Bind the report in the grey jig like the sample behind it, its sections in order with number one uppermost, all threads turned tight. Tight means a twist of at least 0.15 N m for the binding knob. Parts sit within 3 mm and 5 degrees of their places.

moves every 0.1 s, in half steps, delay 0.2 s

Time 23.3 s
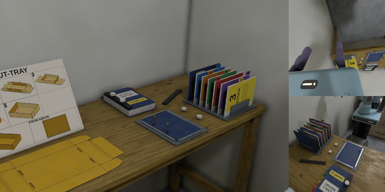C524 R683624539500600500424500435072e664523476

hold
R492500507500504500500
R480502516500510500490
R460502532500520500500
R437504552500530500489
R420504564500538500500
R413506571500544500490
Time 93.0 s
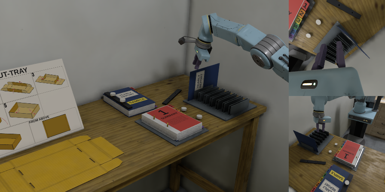C524 R561631633477595523484473595027e611588549

R531504571531460499500
R526504559527466498500
R518502541519476498500
R511502525510486500500
R504498511506494501500
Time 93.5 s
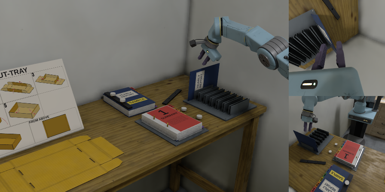C524 R569631652467586539450449570027e621593558

R501500504
hold
hold
hold
hold
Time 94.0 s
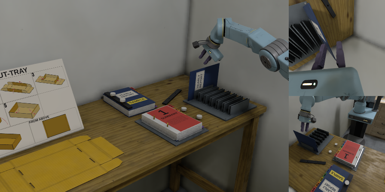C524 R571632656464584541446445564027e623594560

R502506498
R505516495
R507528489498500498500
R507534487
R504540493
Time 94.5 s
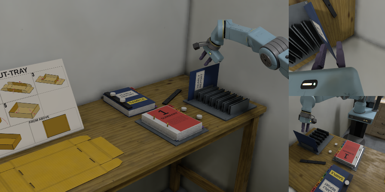C524 R571634655464584541446446564027e622592559

R498540502
R492538510
R489532514
R493526511
R497518503500500500473
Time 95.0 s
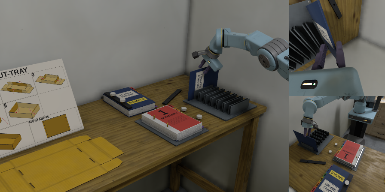C524 R571644655465584541445446564027e620593558

hold
R498502500
hold
hold
R500488502
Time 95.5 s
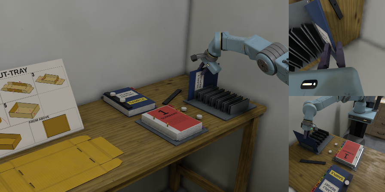C524 R570647656465585541445447564016e620598560

R500476502
R500462502
R497456503
R497458503
R500468502
